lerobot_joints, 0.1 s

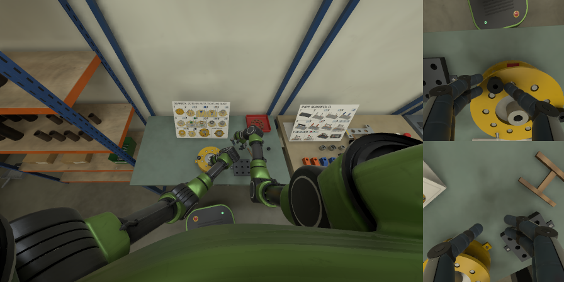R joints 16 8 76 38 -70 106, 537 -290 918, 0 0 -100, -66 -75 0, 34, tips 0 -26 145, 12 25 146, -12 25 147. L joints -52 21 56 -32 -99 -54, 409 -112 908, 1 -2 -100, 31 95 -1, 34, tips 0 26 145, 12 -25 146, -12 -25 146. Torso joints 839. Base. Head -11 60. Camera 99 -15 1828, 49 -9 -87, -19 -98 0
{"right_j1.pos": 16.5, "right_j2.pos": 8.0, "right_j3.pos": 76.3, "right_j4.pos": 38.4, "right_j5.pos": -69.8, "right_j6.pos": 106.1, "right_grip.pos": 27, "right_thumb_x.pos": 0.0, "right_thumb_y.pos": -26.2, "right_thumb_z.pos": 145.1, "right_index_x.pos": 11.5, "right_index_y.pos": 25.2, "right_index_z.pos": 146.3, "right_middle_x.pos": -11.5, "right_middle_y.pos": 25.3, "right_middle_z.pos": 146.6, "left_j1.pos": -52.5, "left_j2.pos": 21.4, "left_j3.pos": 55.8, "left_j4.pos": -32.4, "left_j5.pos": -99.4, "left_j6.pos": -54.5, "left_grip.pos": 27, "left_thumb_x.pos": 0.0, "left_thumb_y.pos": 26.3, "left_thumb_z.pos": 145.4, "left_index_x.pos": 11.5, "left_index_y.pos": -25.2, "left_index_z.pos": 146.4, "left_middle_x.pos": -11.5, "left_middle_y.pos": -24.8, "left_middle_z.pos": 146.4, "t1.pos": 838.8, "forward.pos": 0.0, "left.pos": 0.0, "turn_left.pos": 0.0, "pan.pos": -10.7, "tilt.pos": 60.1}

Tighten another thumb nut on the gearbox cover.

{"right_j1.pos": 16.5, "right_j2.pos": 7.9, "right_j3.pos": 76.3, "right_j4.pos": 38.4, "right_j5.pos": -69.8, "right_j6.pos": 106.1, "right_grip.pos": 27, "right_thumb_x.pos": 0.0, "right_thumb_y.pos": -25.8, "right_thumb_z.pos": 144.6, "right_index_x.pos": 11.5, "right_index_y.pos": 25.3, "right_index_z.pos": 146.3, "right_middle_x.pos": -11.5, "right_middle_y.pos": 25.0, "right_middle_z.pos": 146.7, "left_j1.pos": -48.1, "left_j2.pos": 29.0, "left_j3.pos": 43.8, "left_j4.pos": -13.5, "left_j5.pos": -110.3, "left_j6.pos": -20.5, "left_grip.pos": 27, "left_thumb_x.pos": 0.0, "left_thumb_y.pos": 26.8, "left_thumb_z.pos": 145.3, "left_index_x.pos": 11.5, "left_index_y.pos": -25.1, "left_index_z.pos": 146.4, "left_middle_x.pos": -11.5, "left_middle_y.pos": -25.4, "left_middle_z.pos": 146.2, "t1.pos": 838.8, "forward.pos": 0.1, "left.pos": 0.1, "turn_left.pos": 0.0, "pan.pos": -10.6, "tilt.pos": 60.1}
